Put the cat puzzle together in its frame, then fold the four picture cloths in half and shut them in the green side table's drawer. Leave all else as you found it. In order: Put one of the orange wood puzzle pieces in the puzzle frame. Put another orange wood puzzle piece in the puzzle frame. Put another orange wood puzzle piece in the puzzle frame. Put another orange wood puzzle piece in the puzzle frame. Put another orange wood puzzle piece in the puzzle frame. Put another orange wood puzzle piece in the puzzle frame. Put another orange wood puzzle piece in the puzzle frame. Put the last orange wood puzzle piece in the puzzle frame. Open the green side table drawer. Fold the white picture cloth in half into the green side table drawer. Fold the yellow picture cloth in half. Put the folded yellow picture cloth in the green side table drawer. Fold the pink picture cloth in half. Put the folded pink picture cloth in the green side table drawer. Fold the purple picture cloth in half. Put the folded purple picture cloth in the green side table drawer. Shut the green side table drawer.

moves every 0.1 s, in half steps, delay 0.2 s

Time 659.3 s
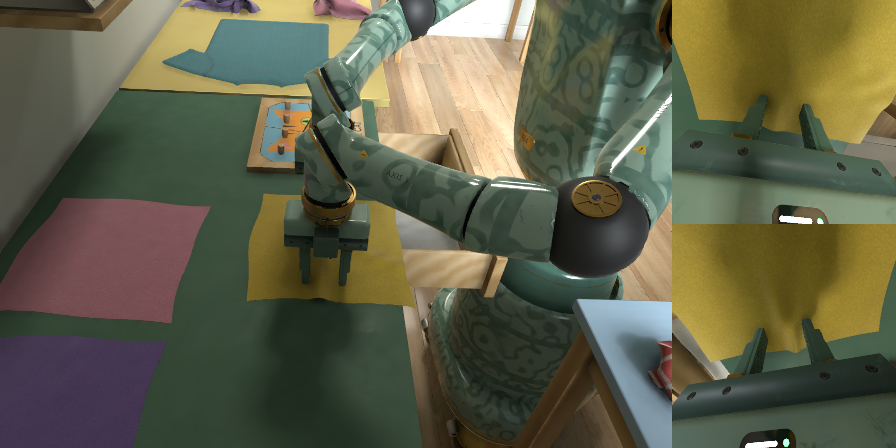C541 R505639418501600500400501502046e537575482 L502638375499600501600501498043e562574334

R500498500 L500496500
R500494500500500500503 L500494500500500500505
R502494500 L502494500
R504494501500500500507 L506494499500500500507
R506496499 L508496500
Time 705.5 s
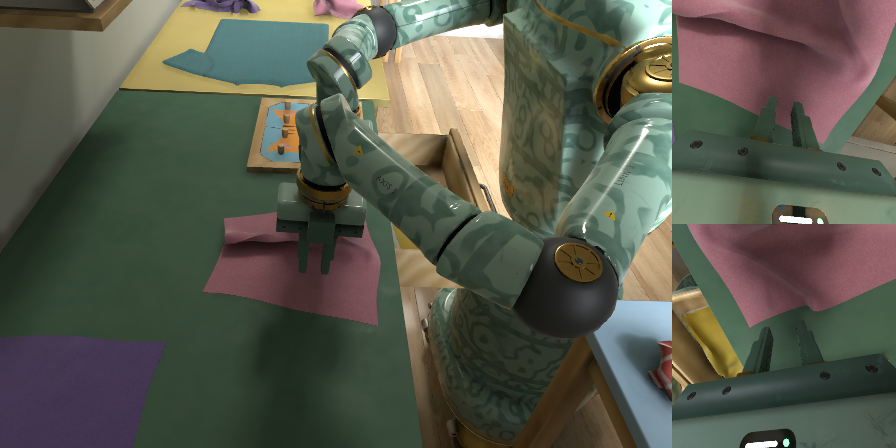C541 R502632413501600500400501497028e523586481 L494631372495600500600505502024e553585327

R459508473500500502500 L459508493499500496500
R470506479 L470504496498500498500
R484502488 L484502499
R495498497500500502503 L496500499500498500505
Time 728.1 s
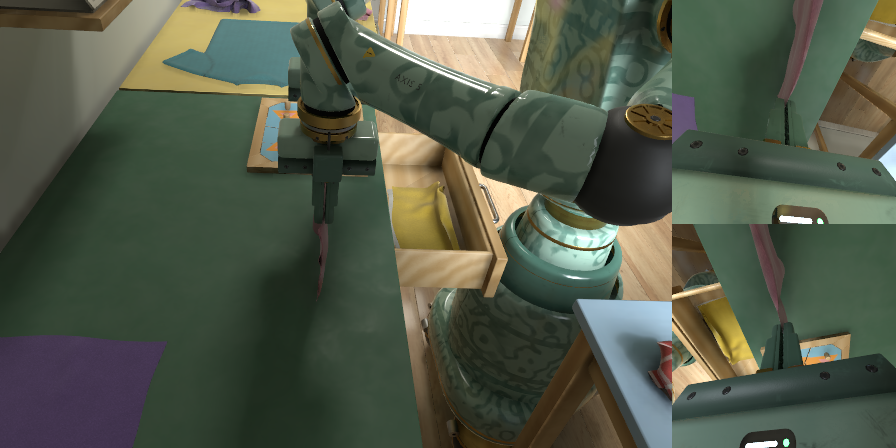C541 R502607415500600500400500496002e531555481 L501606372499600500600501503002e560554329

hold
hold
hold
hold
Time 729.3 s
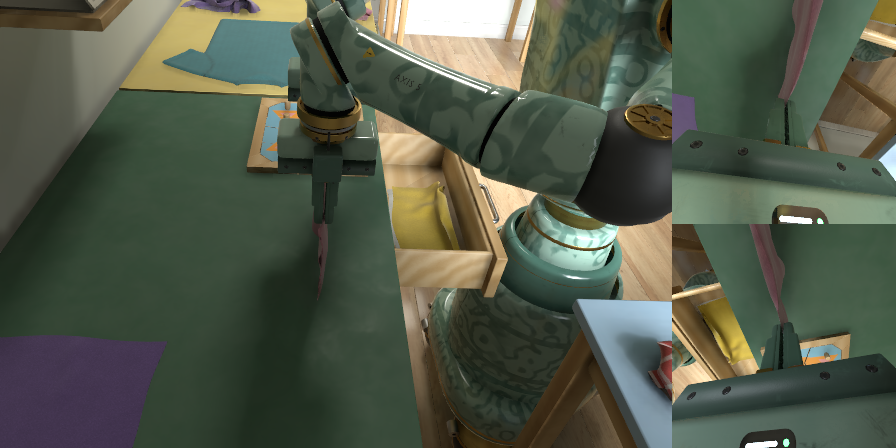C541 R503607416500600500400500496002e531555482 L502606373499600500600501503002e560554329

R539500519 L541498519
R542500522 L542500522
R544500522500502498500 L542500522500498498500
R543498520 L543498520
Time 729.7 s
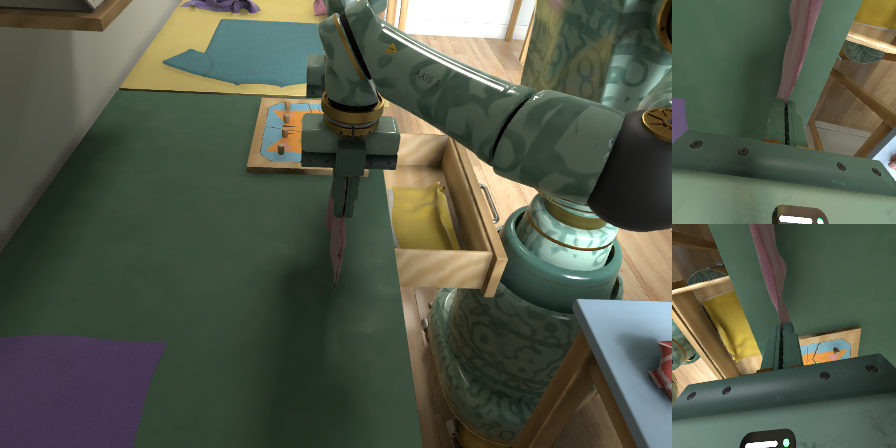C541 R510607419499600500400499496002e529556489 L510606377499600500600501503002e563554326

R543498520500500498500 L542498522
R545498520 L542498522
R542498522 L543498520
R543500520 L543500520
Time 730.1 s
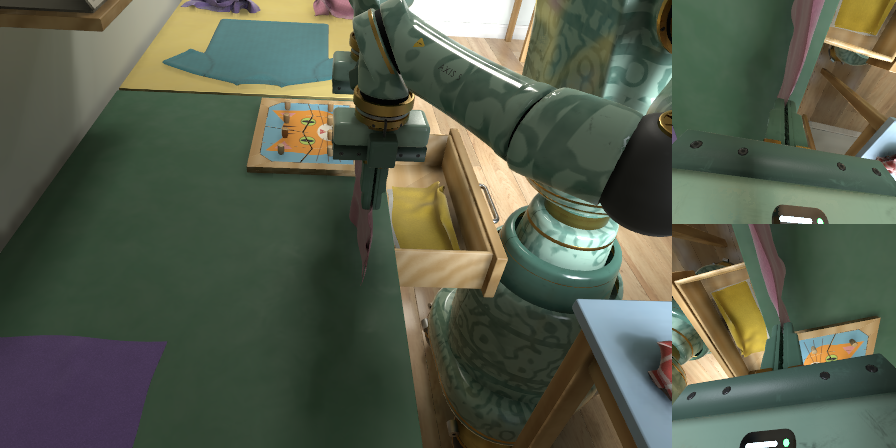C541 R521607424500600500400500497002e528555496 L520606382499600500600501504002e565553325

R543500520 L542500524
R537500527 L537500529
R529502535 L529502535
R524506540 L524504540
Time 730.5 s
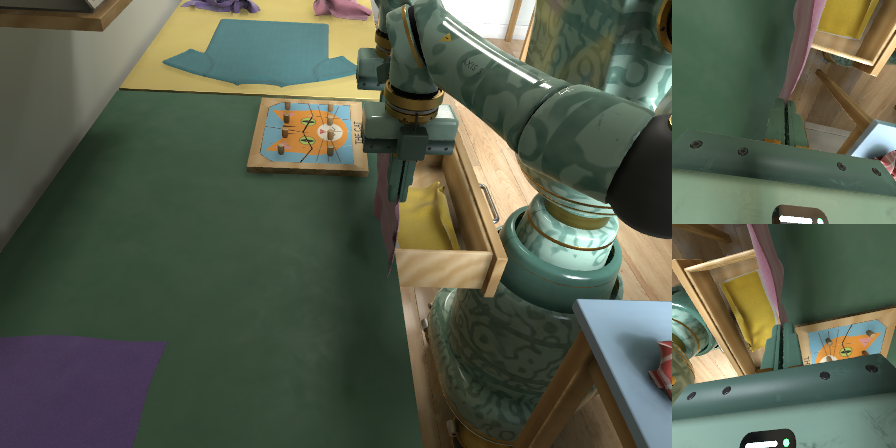C541 R529607430500600500400500497002e527554502 L529606388499600500600501504002e565553324

R522506540 L522504542
R522504540e502510537 L522504542
R522506542 L522506542
R522506542 L520506541
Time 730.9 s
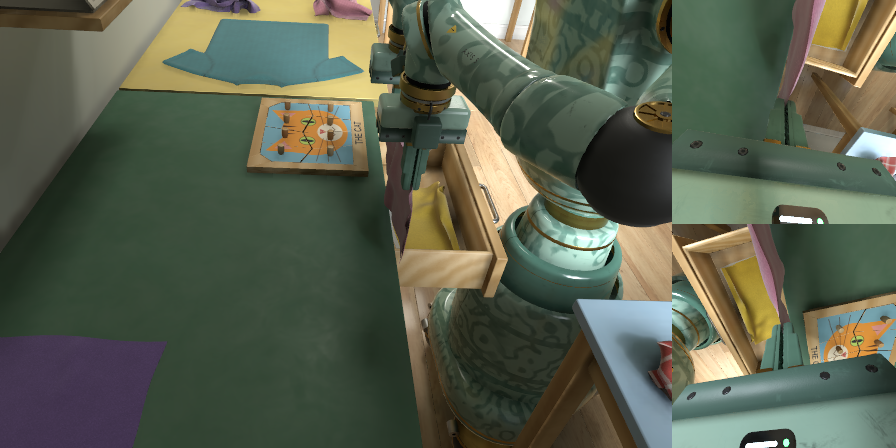C541 R534609439500600500400500497002e527556510 L534607397499600500600501504002e560553328

R520506541 L520506541
R515508542 L515506542
R509510545 L509508543
R504510546 L504512546
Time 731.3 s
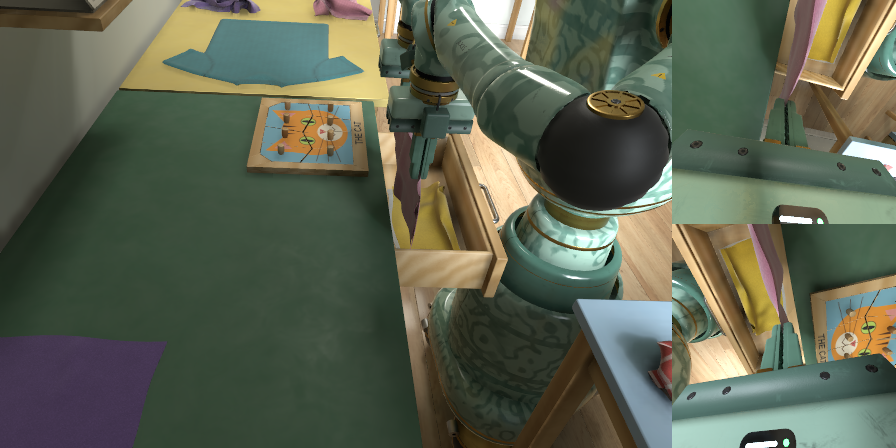C541 R538610449500600500400500497002e528557519 L537609406500600500600500504002e554554335

R502512546 L502512546
R502512546 L502510546
R503512544 L503512544
R501520535 L502520535
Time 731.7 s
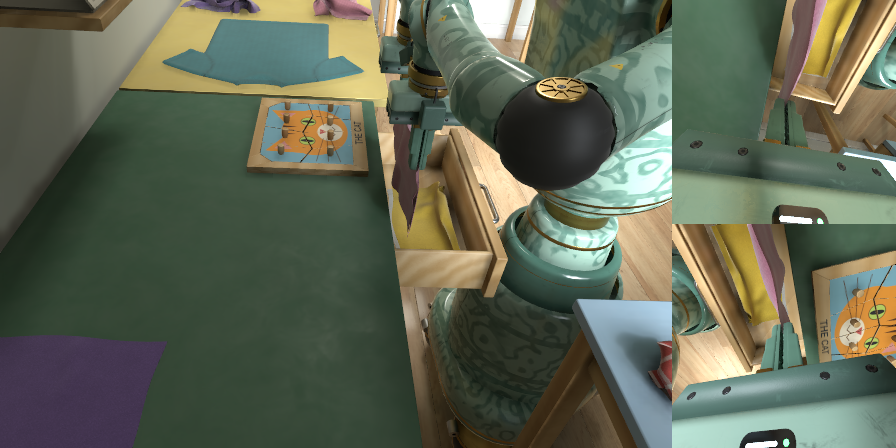C541 R538613457501600500400501497002e531558530 L537611415500600500600500504002e548556344

R500530527e517528526 L500528527
R499536516e517536516 L500536516
R498542510 L500542508
R497546505 L497544503
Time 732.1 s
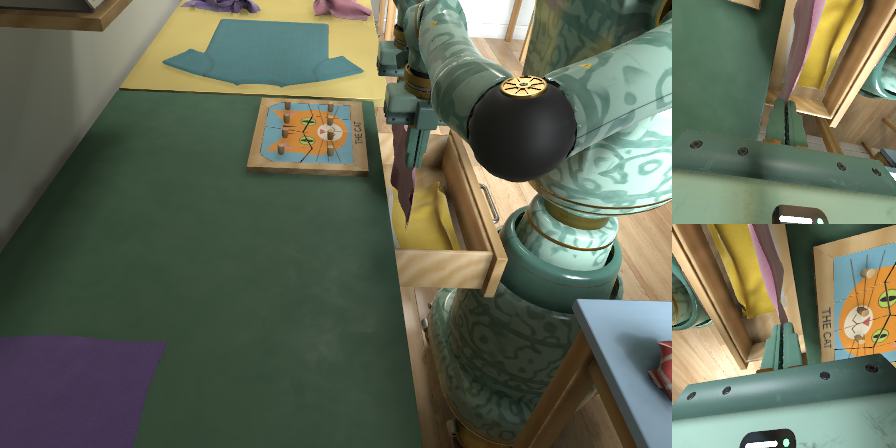C541 R538619464501600500400501497002e535564536 L537618421500600500600500504002e546560349

R497546503 L496546501500500502500e509540504
R496544501 L496546501e511540505
R494542501 L496544501
R496534499 L496534499
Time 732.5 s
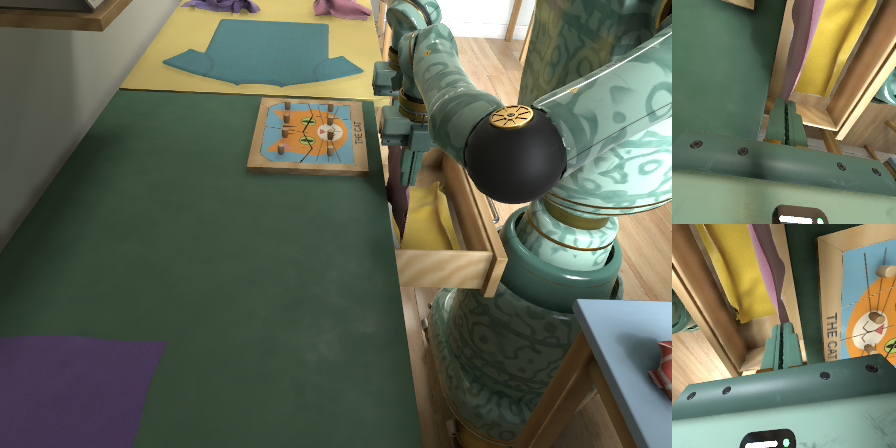C541 R537631464501600500400501497002e538571537 L536629422500600500600500504002e547568351

R498526500 L498524500
R500512500 L500512500
hold
hold
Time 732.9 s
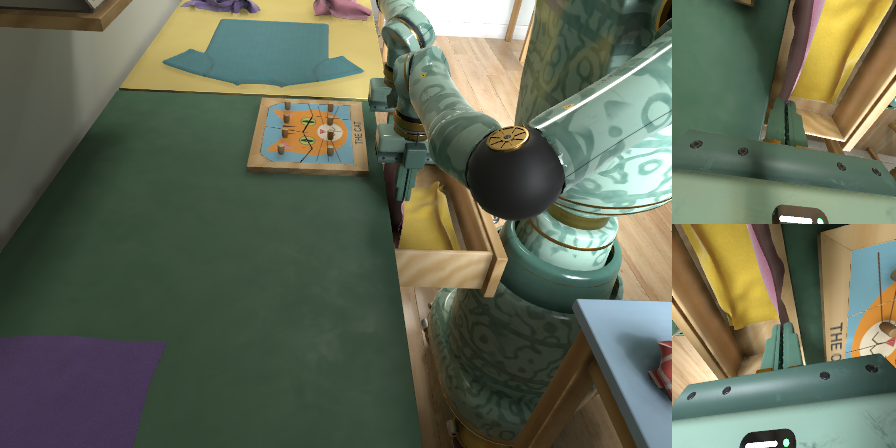C541 R536635464501600500400501497002e540575537 L536634422500600500600500504002e549572351

hold
R500500500
hold
hold
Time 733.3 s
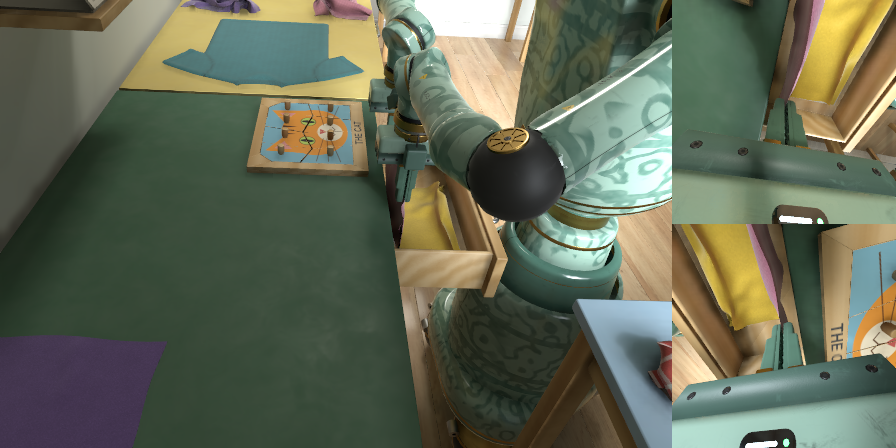C541 R536635464501600500400501497002e540575537 L536634422499600500600501504002e549572351

hold
hold
R504504501 L502504500
R506510499 L506510499
R513516499 L512516501
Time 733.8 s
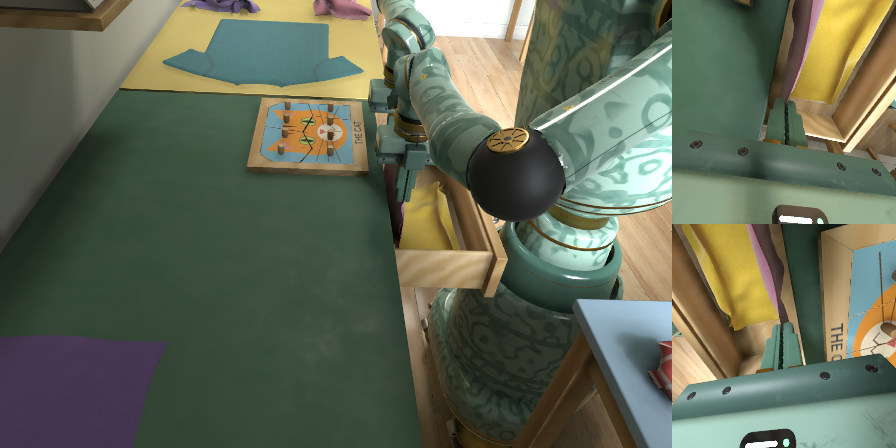C541 R536635464501600500400501497002e540575537 L536634422499600500600501504002e549573351

R516518500 L516520500
R518520500 L520520500
R520520502 L520518500
R522518501 L520518500
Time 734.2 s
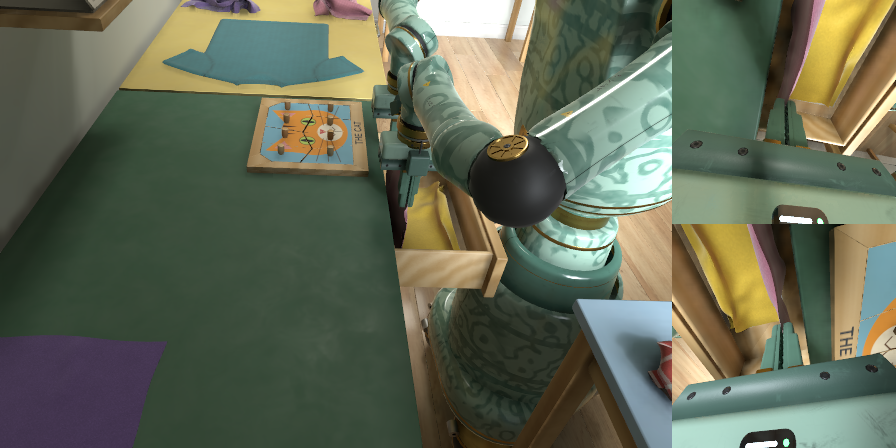C541 R539639464501600500400501497002e541578536 L538638422499600500600501504002e551576351

R520518500 L522520501
R520518500 L522518501
R522518501 L522518501
R522518501 L520518500
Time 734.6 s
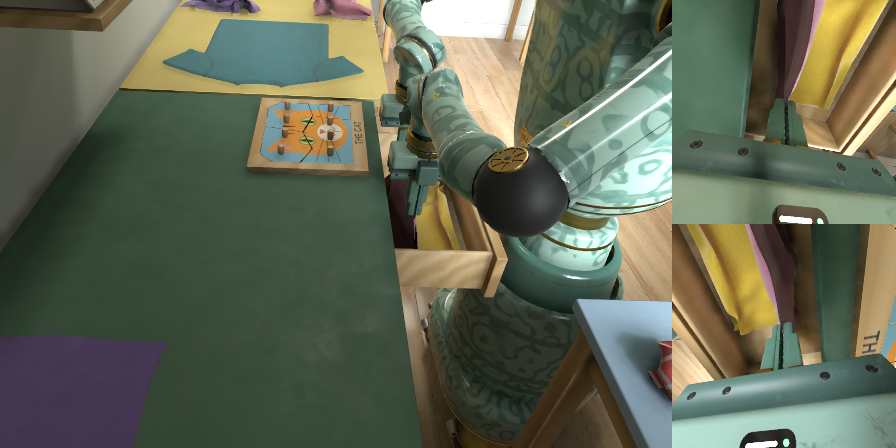C541 R543644464501600500400501497002e543581537 L543642422499600500600501504002e552579351

R520518500 L520518500
R520520500 L522518501
R520520500 L520518500
R520518500 L520518500
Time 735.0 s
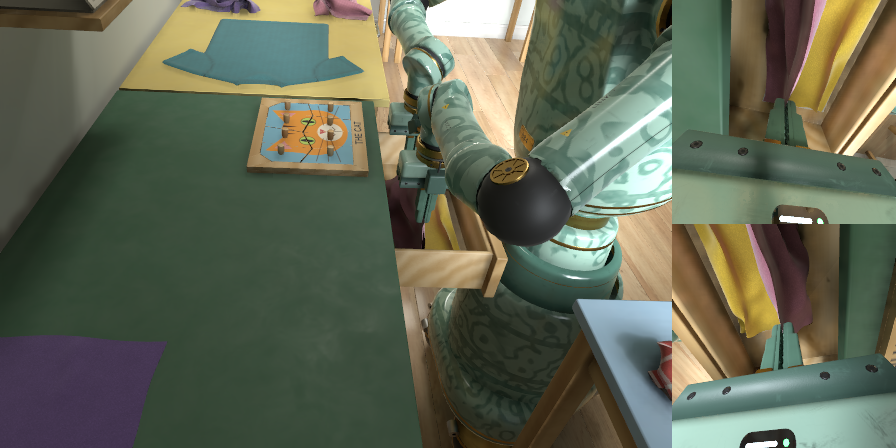C541 R549648465501600500400501497002e545585537 L548647422499600500600501504002e554582351

R520518500 L520518500
R522518501 L522518501
R522518501 L522518501
R520518502 L522518501
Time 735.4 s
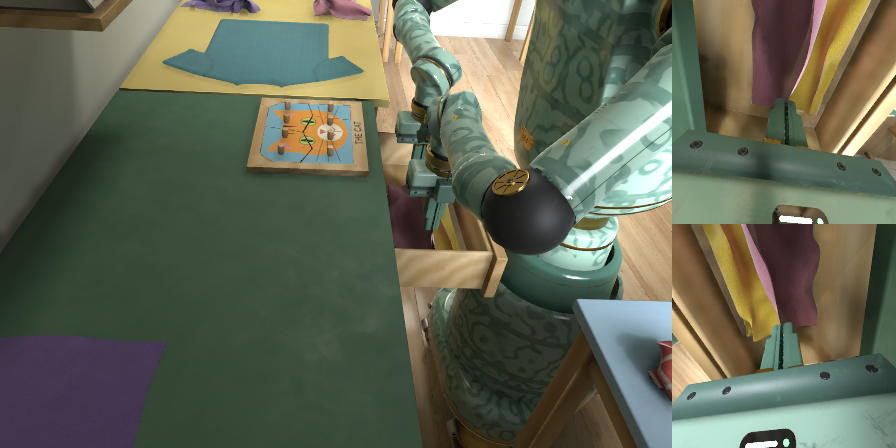C541 R553653465501600500400501497002e548588536 L552651422499600500600501504002e556585351

R520518502 L520518500500502500500
R516514501 L516514500
R513510499 L512510501
R506506499
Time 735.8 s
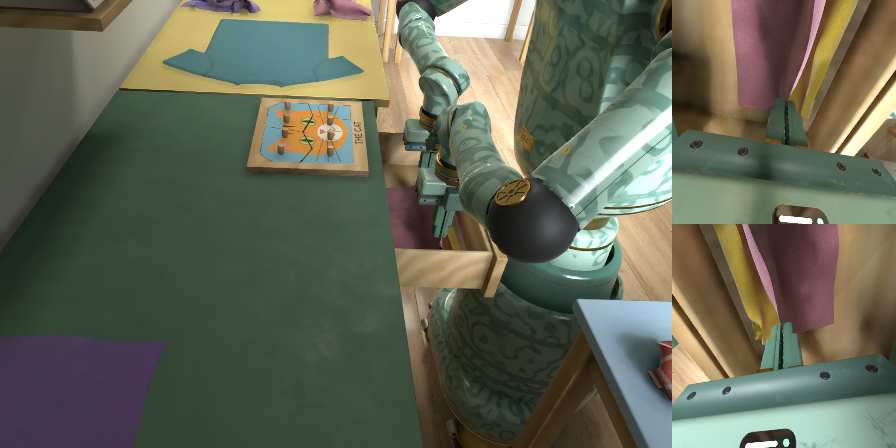C541 R557657465501600500400501497002e550590537 L557655423500600500600500503002e558588351

hold
hold
hold
R502500500 L502500498
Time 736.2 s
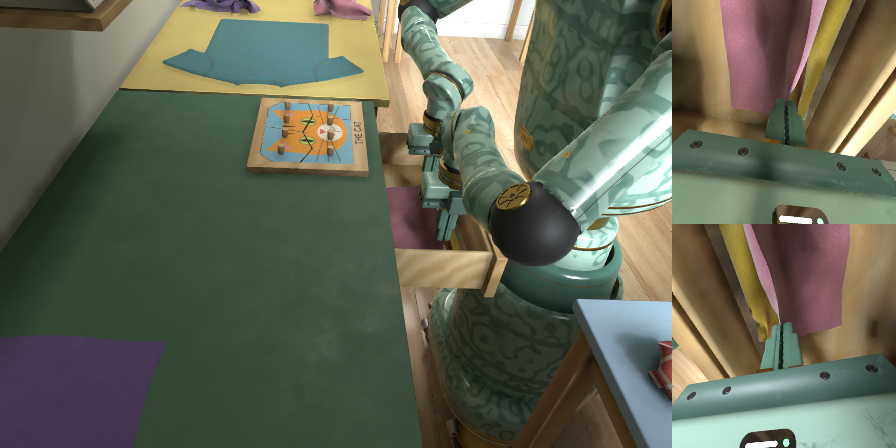C541 R558657465501600500400501497002e550591536 L557656423499600500600501503002e559588352

R504502501 L506504499
R508504500 L508506500
R508506500 L508506500
R508506500 L508506500
R510506500 L510506500
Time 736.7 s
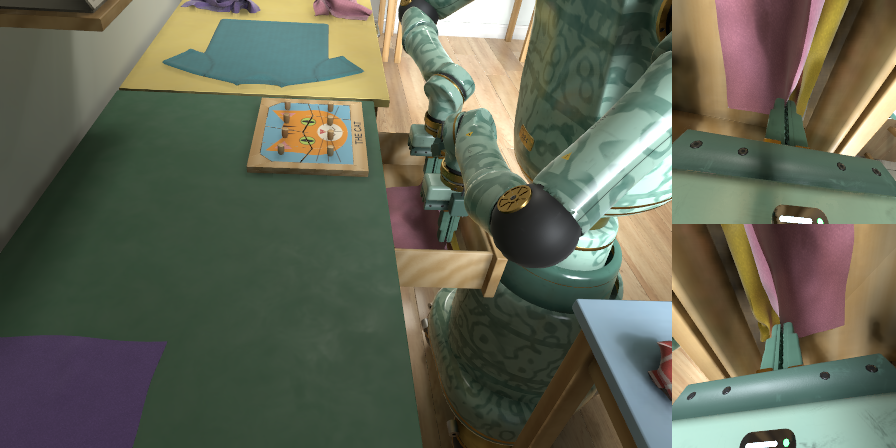C541 R559658465501600500400501497002e551592536 L559657422500600500600500503002e559589351

R510506500 L510506500
R508506500 L510506500
R508506500 L510506500
R508506500 L508506500
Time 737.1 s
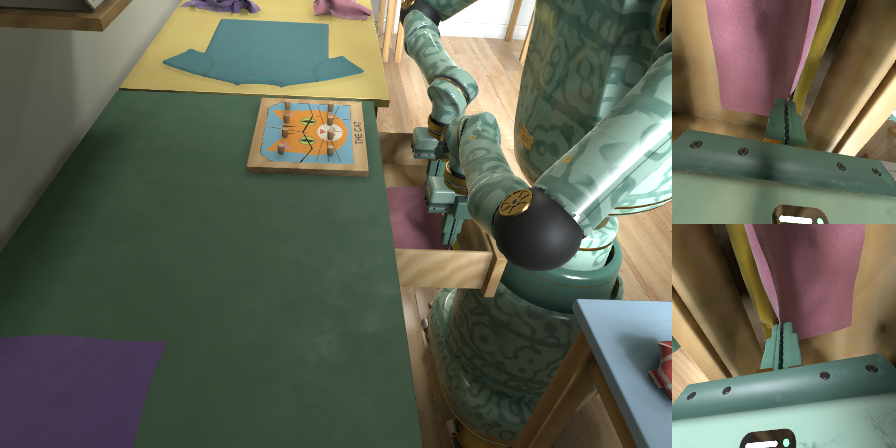C541 R561660465501600500400501497002e552593536 L561659422500600500600500503002e560590352

R510506500 L508506500
R510506500 L508506500
R508506500 L508506500
R506504499 L508504500
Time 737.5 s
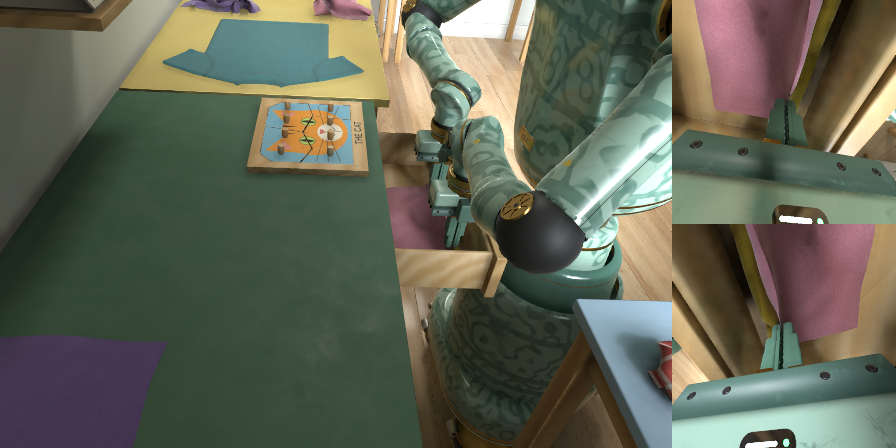C541 R563662465501600500400501497002e553594536 L563661422500600500600500503002e561591352

R504502501
R502500500 L502500500
hold
hold
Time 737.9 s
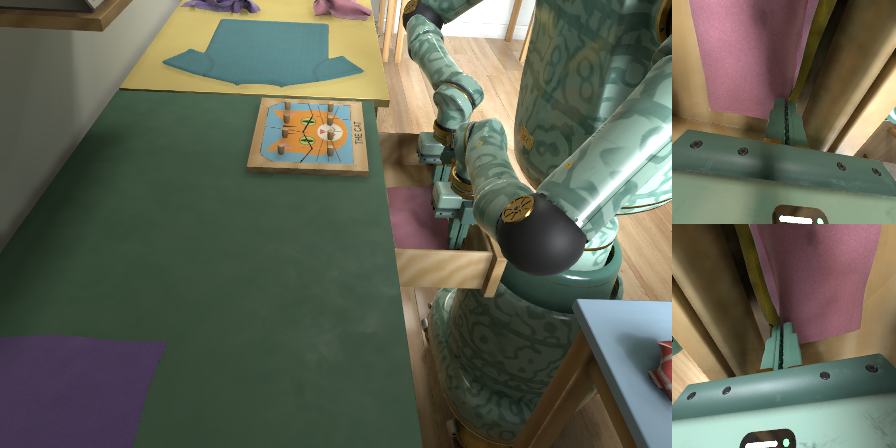C541 R564662465501600500400501497002e553595536 L563661423500600500600500503002e562592352

R500500500502500500513 L500500500500500500513
hold
hold
hold
hold
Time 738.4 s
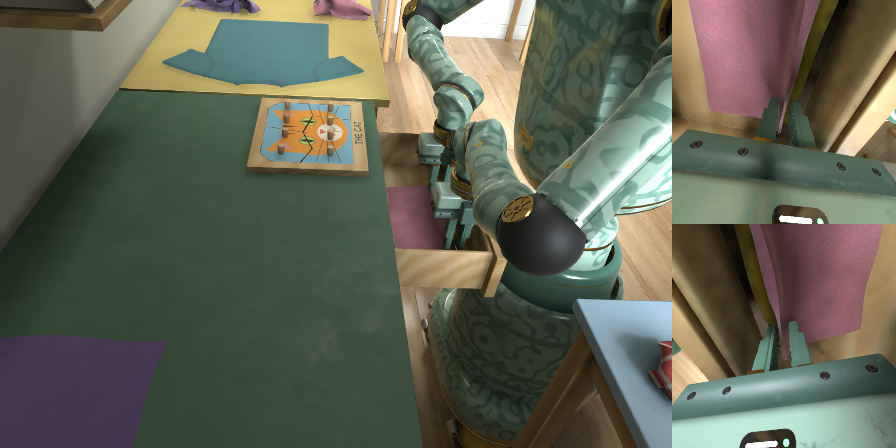C541 R564662465501600501400501497015e553595535 L563661423500600500600500503015e562592352

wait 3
R508496500 L508496500
R513490499 L512490501
R510480500 L508480500
R504472501 L502472500
R498468500 L498466500
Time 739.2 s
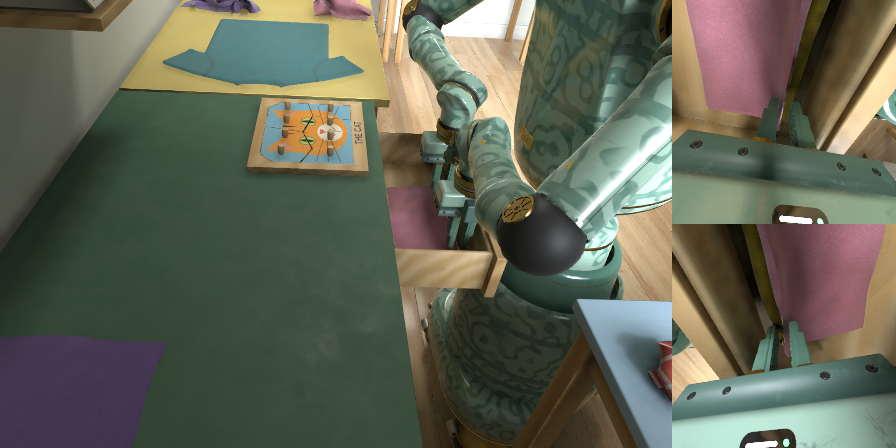C541 R566659465501600500400501497015e553594535 L565658423499600500600501503015e562592351

R494466499 L494466501
R490468500 L490468500
R488468499 L488468499
R486470499 L486470499
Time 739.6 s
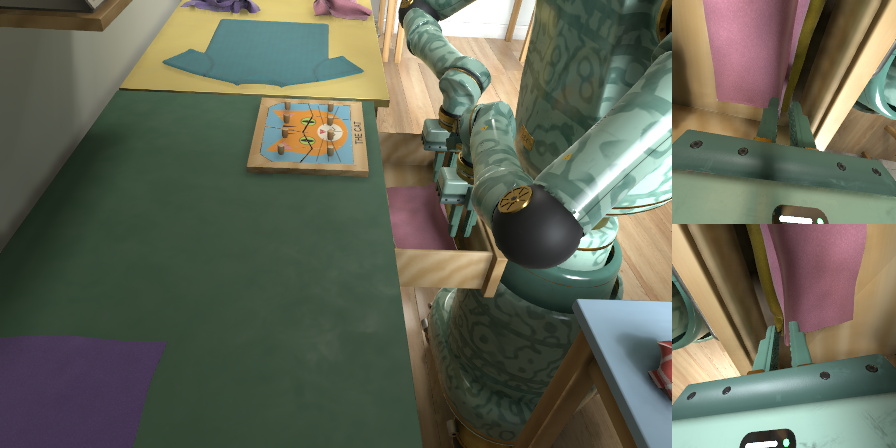C541 R564653465501600500400501497015e550591536 L564651423499600500600501503015e559588351

R486470499500500500500 L484472500
R484470500 L484470500
R484470500 L484470500
R484470500 L484470499e490484498
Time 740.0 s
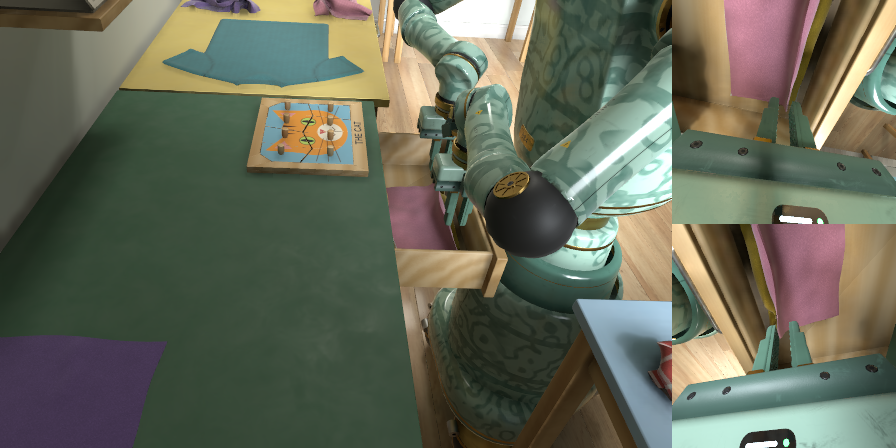C541 R561646465500600500400500497015e546587536 L560645422500600500600500503015e555583351

R484470499 L486472499
R488476499 L488476499
R492484500 L492482500
R496492499
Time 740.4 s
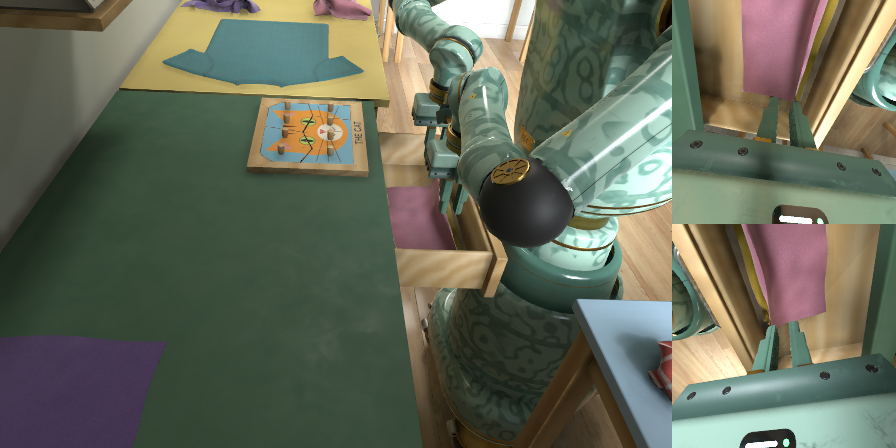C541 R557640465500600500400500497015e543582536 L557639422500600500600500503015e553579350

R500496500 L498498502
L500500500
hold
L500498498500500500503
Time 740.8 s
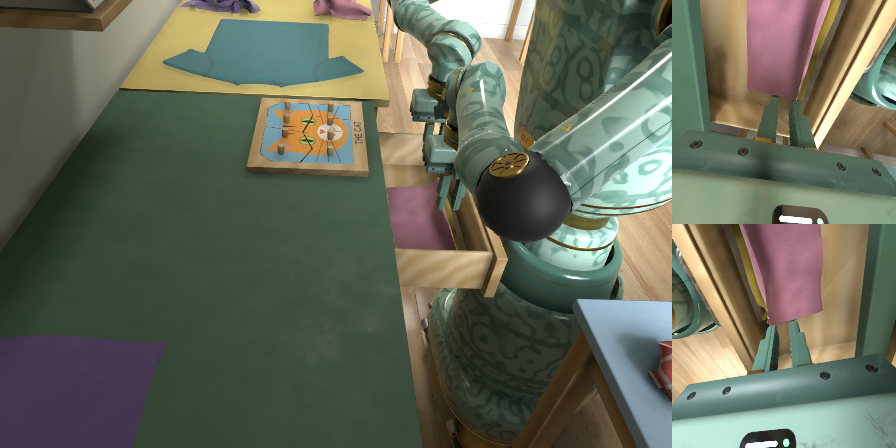C541 R557639465501600501400501497015e543582536 L556638422500600500600500503015e552579350

R497498497 L492494492
R493496492500500500505 L482490482500498500495
R490492488 L470486471
R489490485 L460484460
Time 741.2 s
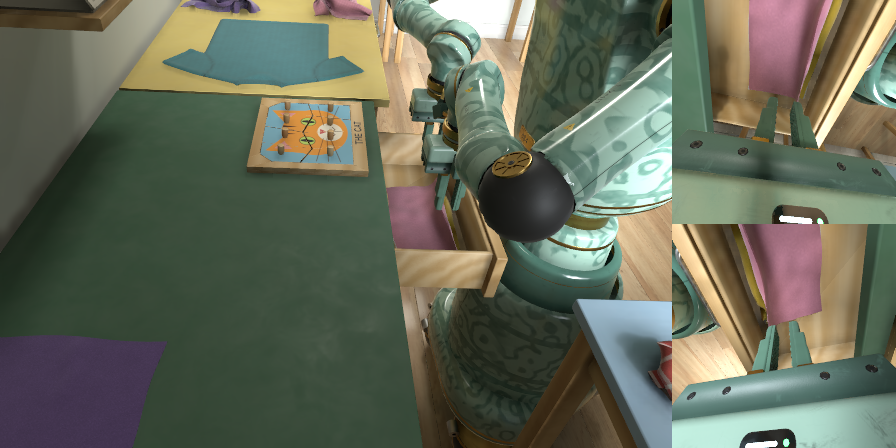C541 R556639464501600500400501497020e542581535 L554637420500600500600500504012e553577348

R487490485 L458482458
R485490484 L458480458500500500497
R485490484 L458480458500500500506
R485490484498500500505 L456482458
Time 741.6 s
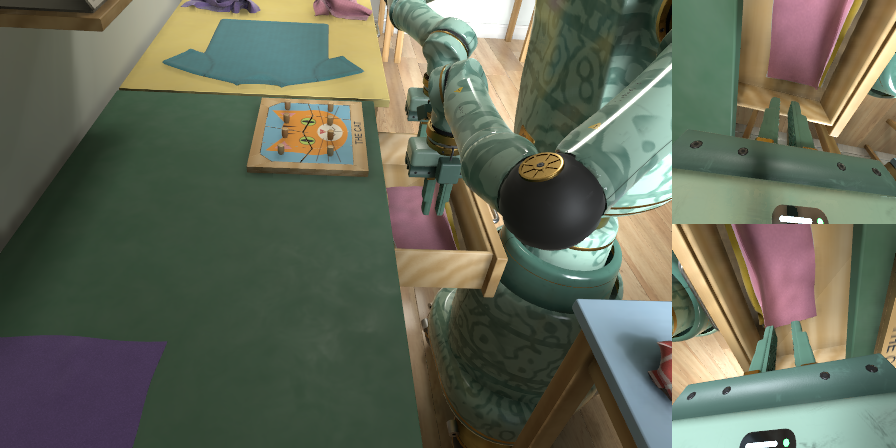C541 R553637461501600501400501497020e540580532 L545633411500600500600500504009e556572340

R487492485 L456486458500498502500
R487492485 L457490456499498504500
R485490482e495498485 L457494454499496504500
R485490484e495498485 L459498454499494506503
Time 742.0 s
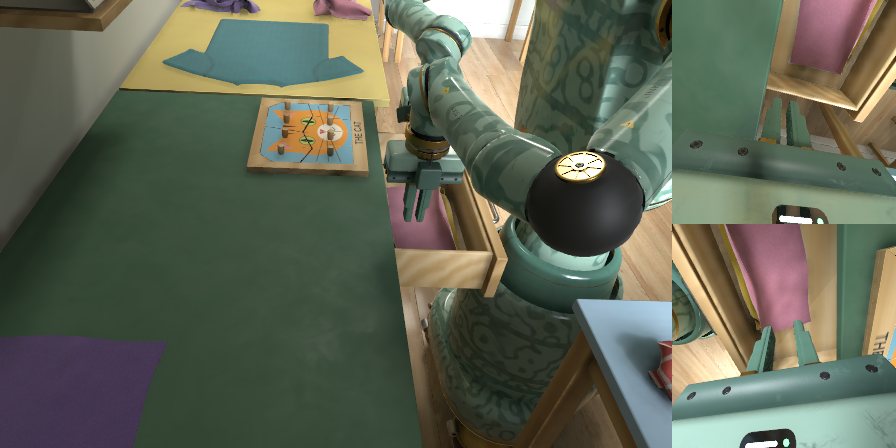C541 R549635457501600500400501497025e538578529 L534630400498600500600502505009e560568333

R487490485e493496486 L459498454499494506503
R487490485500500502505 L457498454499494506496
R487490485 L457498454499494506500
R487490485500500500500 L457500454499494506500
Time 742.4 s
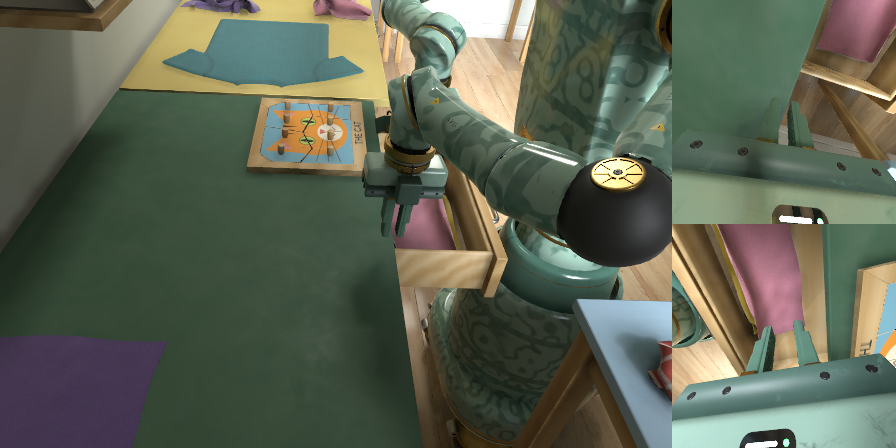C541 R546633454500600500400500497030e537578526 L525629391495600499599505509005e564566329

R485490484 L457498454498494508500
R485490484 L457498454498494508500
R485492486 L457498452499494506500
R485494486500500500505 L457498454499494506500
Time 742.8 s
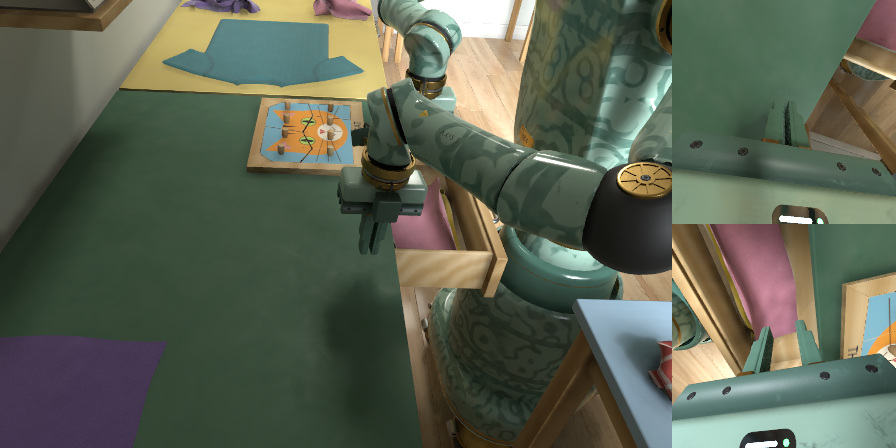C541 R543631450501600500400501497030e535576522 L516629380490599498599510513005e567565326

R482496488 L457498454499494506500
R482496490500500500504 L457498452501494506504
R482496490 L457498452499494506504
R480498487500500502503 L457498454498494508493
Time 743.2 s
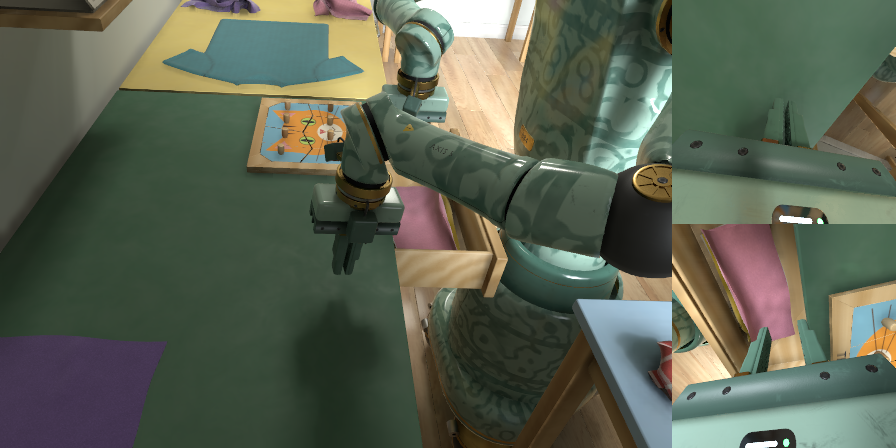C541 R539630447501600500400501497038e534575520 L506629370487599497597514518007e568564325

R480498487 L457498456498494508500
R480498489498500500503 L457498454499492506500
R482496490 L457498454499494506500
R482496490500500502503 L459498454499494506500
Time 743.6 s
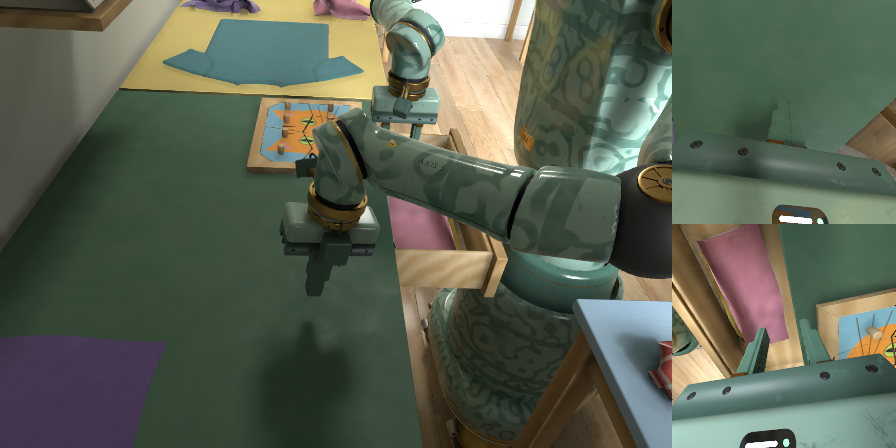C541 R534630445501600500400501497044e533574517 L496629359483598495596518523000e567564325

R480496489 L459498452498494508500
R480498489 L459498454498494508500
R486498491 L465498464499496506500
R491498494 L475498476499496504500
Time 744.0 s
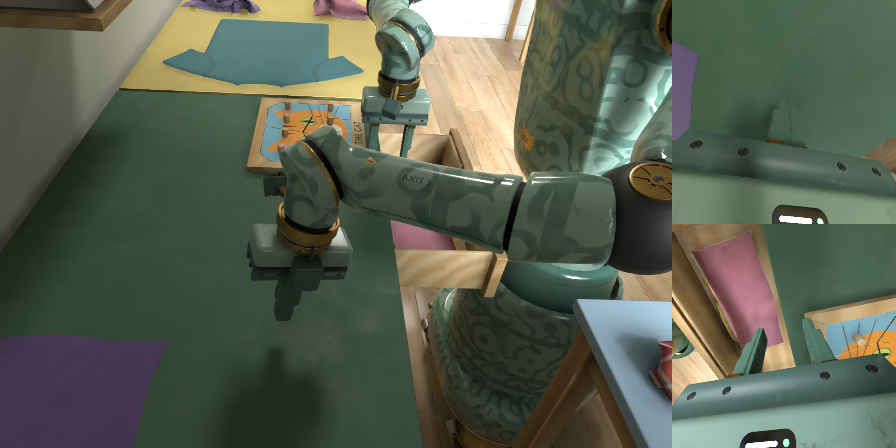C541 R530629442500600500400500497047e533574515 L486629348478597494593523527000e566565327

R495498497 L488498487
R498498500500500500504
hold
R502500500
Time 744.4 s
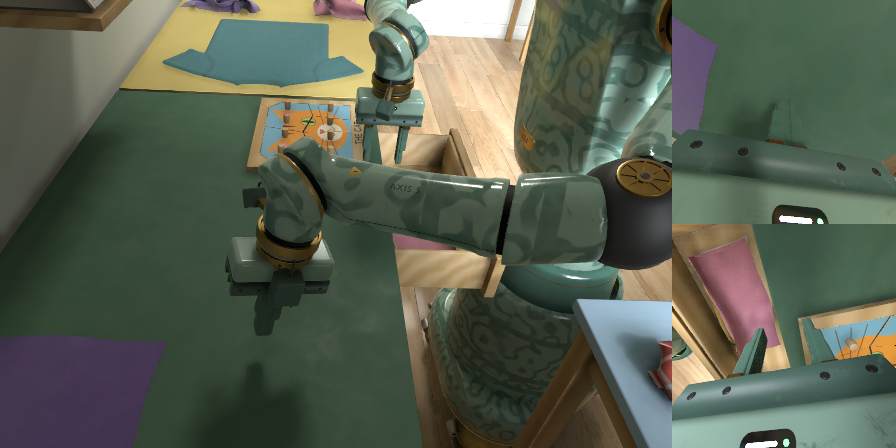C541 R529629441500600500400500497050e533574514 L483629345477597493593524528000e564565328

hold
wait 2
R500498500500500500503 L500496500
Re500508502 Le501504496
R502496500500500500494e493512503 Le502510492
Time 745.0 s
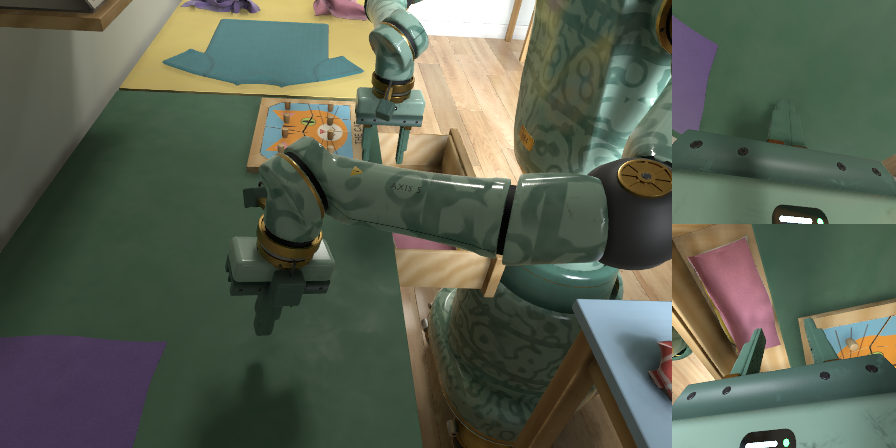C541 R528629441500600500400500497054e533574514 L483629345477597493593524528000e564565328

Re487510501 Le500512490
Re484508500 L500496500e499514487
Re479508502 Le499518485
Re475510501 Le497522485
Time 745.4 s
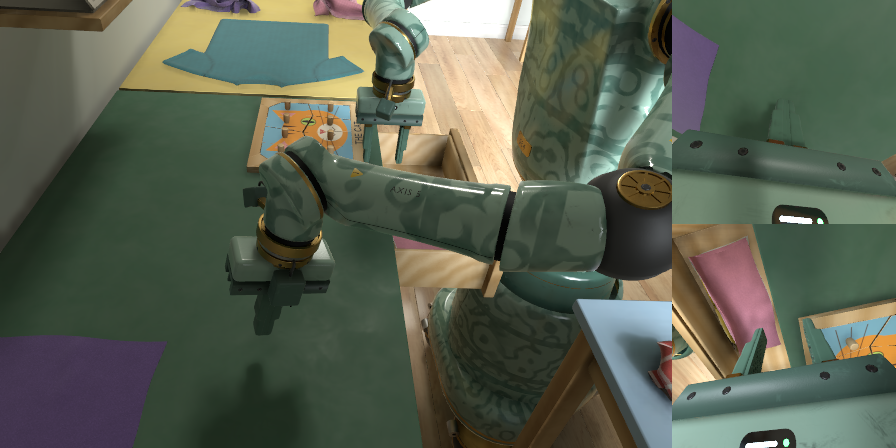C541 R529629441500600500400500497048e530576514 L483629345477597493593524528000e564568326

Re476510499 Le497522485
Re476510499 Le497524485
Re474508498 Le495524487
R502498498500500500500e474510498 L500498500e495524487
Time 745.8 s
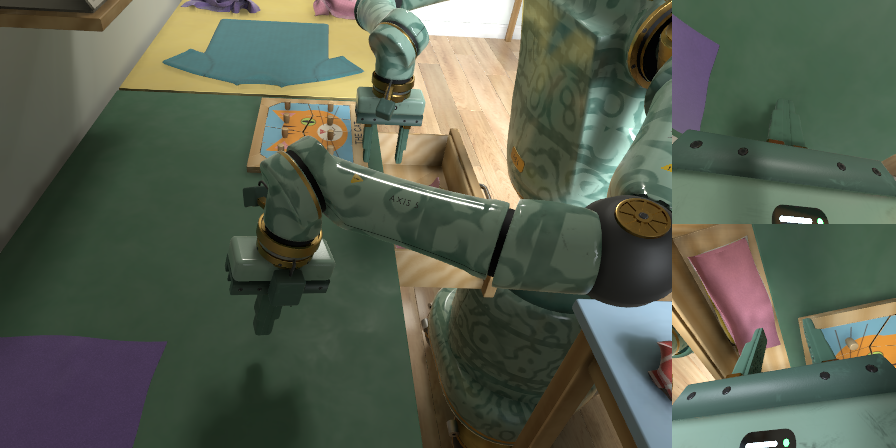C541 R529629441500600500400500497048e525579514 L483628345477597493593524528000e564573323

Re476510497 Le494524489
R500500500e480506498 Le496522491
Re482506498 L502500502e495518493
Re486506499 Le495514493
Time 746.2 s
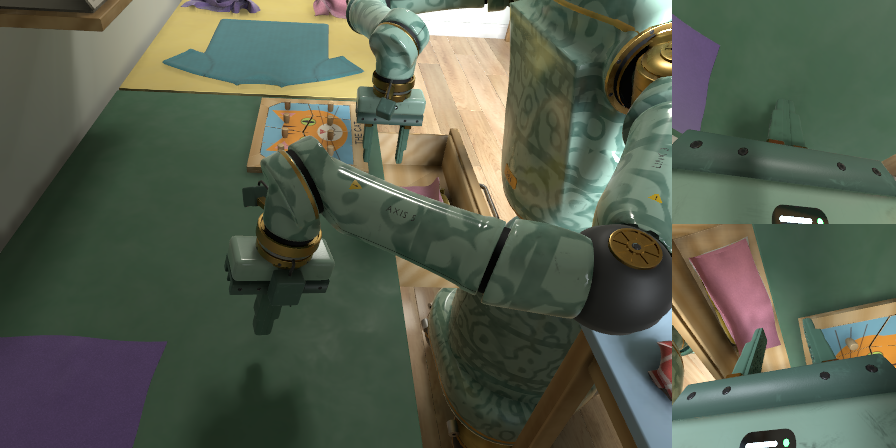C541 R529629441500600500400500497048e520580513 L483628345477597493593524528000e562578320

Re490504498 L500502500e497512495
R502500500 Le498508498
hold
hold
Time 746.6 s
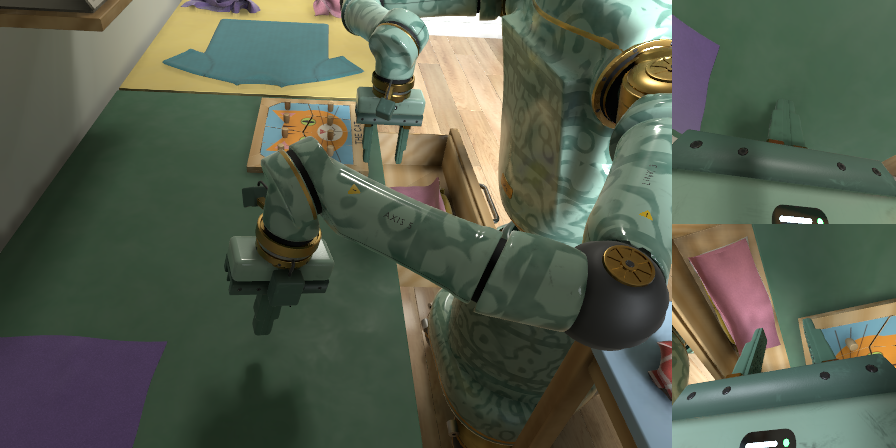C541 R529629441500600500400500497048e517581513 L483629345477597493593524528000e562580319

L491502494500500502500
L478502487499500504500
L464502478498498508500
L453502471496498509500
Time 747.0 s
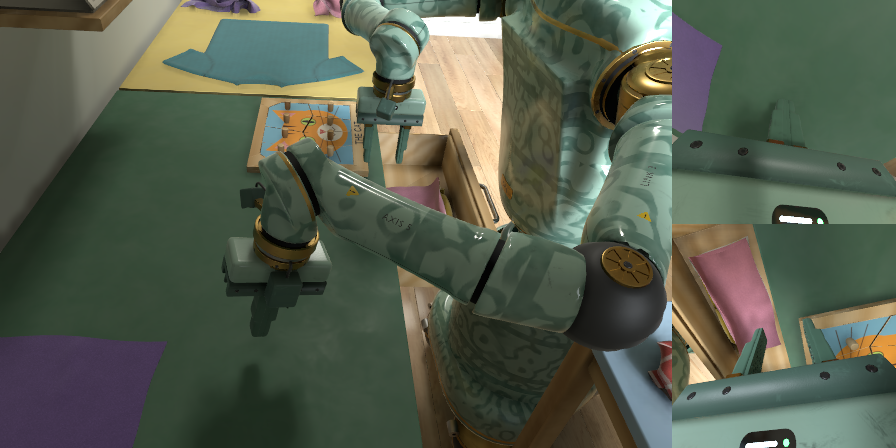C541 R529629441500600500400500497048e517581513 L480629343475596493592526528000e561581320

L451502471496498509500
R500500500 L450502468497498512500
L450502468497498512500
L450500468495496511500
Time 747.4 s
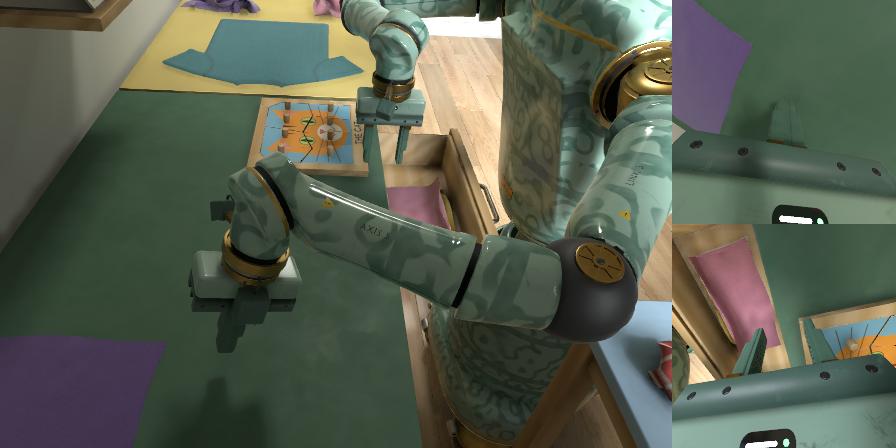C541 R529629441500600500400500497048e517581513 L470630337469595490590532529000e557583323

L450500468495496511500
L449500470495498511500
L449502470495498511500
L449506472496498509500
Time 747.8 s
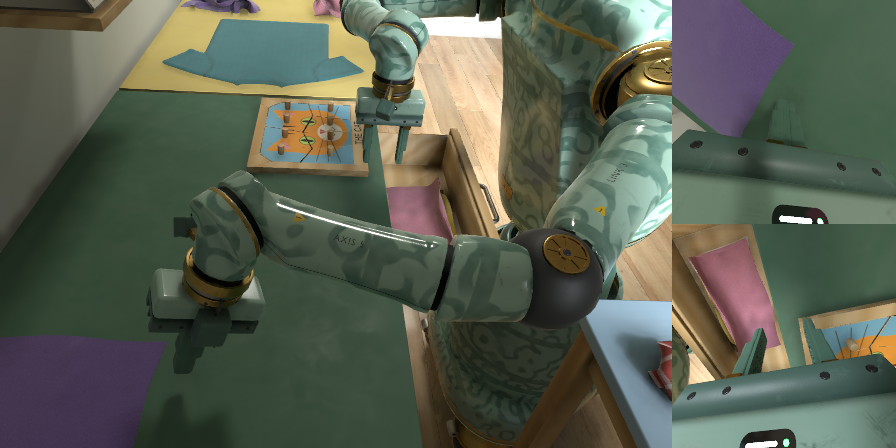C541 R529629441500600500400500497048e517581513 L459630330463592487587539530000e551584328

L452514477
L455520482499500504500
L462520486
L474514490
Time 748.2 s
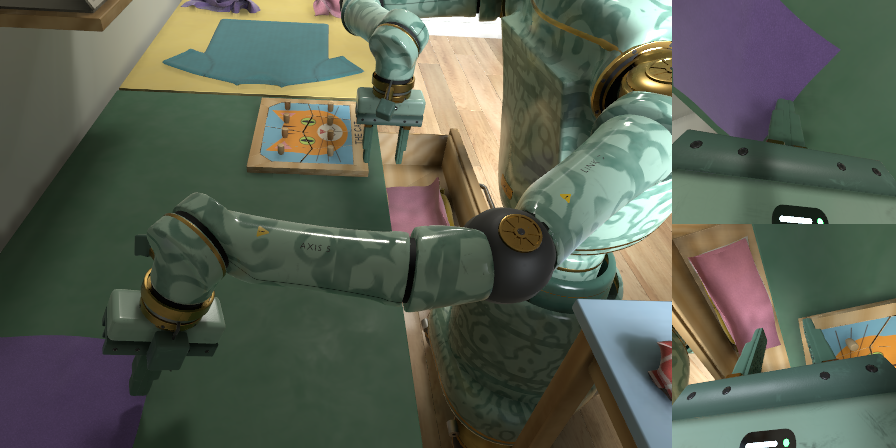C541 R528629441500600500400500497048e517581513 L447635325459590486585543531000e543584337

L487504495
hold
L500498500
hold
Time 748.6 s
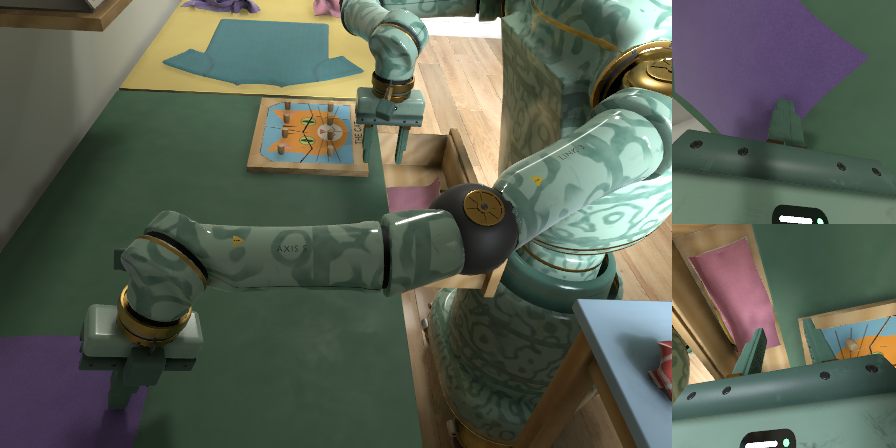C541 R529629441500600500400500497048e517582513 L444636323459590486585544530000e538584343

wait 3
L500502500
L500504500
L502504500
L502504500
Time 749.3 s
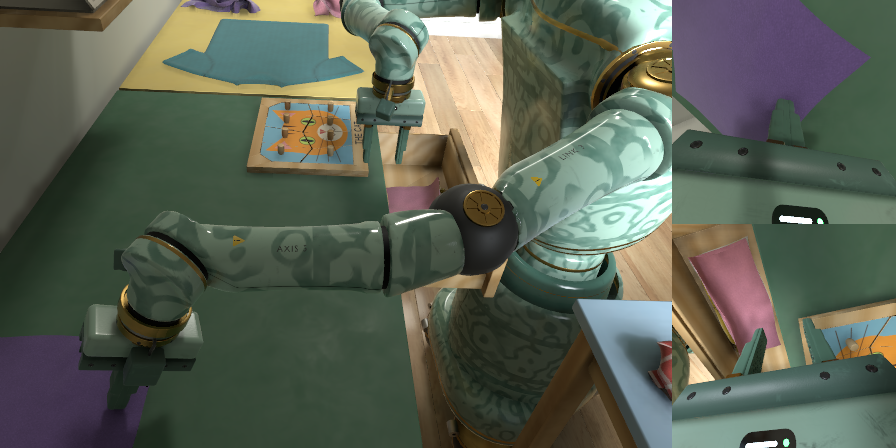C541 R529629441500600500400500497048e517582513 L444637324459590486585544530000e538584343

L502504500
L502504500
hold
hold
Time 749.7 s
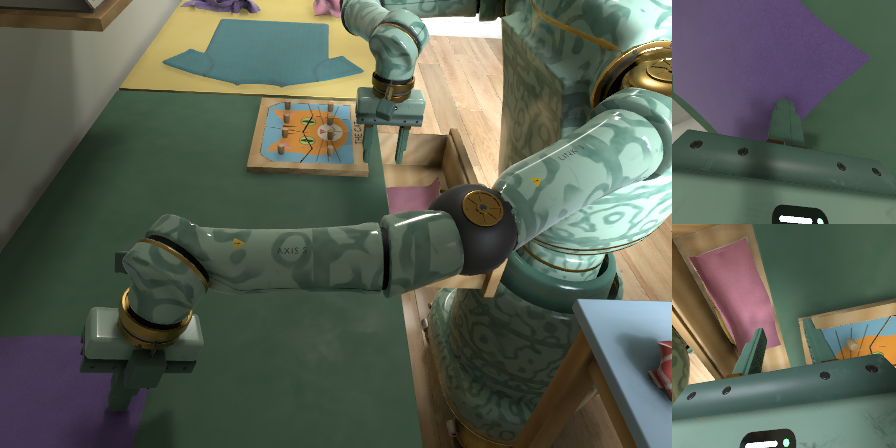C541 R529629441500600500400500497048e517582513 L444637324458590486585544530000e538584343

L506504501
L511504505
L517504506
L523504507
L527504508
